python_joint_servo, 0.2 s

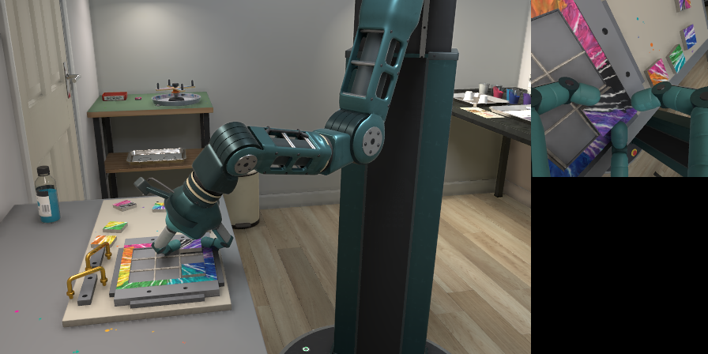R joints 34 12 91 -29 -76 163, 314 -326 748, -55 -36 -75, -78 55 31, 38, tips 0 -31 137, 19 11 134, -25 15 137. Torso joints 613. Base. Camera 1083 68 1150, -90 -29 -32, -30 95 -1
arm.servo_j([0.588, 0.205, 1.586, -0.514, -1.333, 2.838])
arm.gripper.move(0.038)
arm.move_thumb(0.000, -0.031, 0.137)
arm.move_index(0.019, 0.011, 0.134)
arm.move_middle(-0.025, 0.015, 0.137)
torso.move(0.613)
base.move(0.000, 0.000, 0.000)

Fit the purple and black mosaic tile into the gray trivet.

arm.servo_j([0.588, 0.205, 1.584, -0.514, -1.330, 2.839])
arm.gripper.move(0.023)
arm.move_thumb(0.000, -0.029, 0.136)
arm.move_middle(-0.023, 0.012, 0.135)
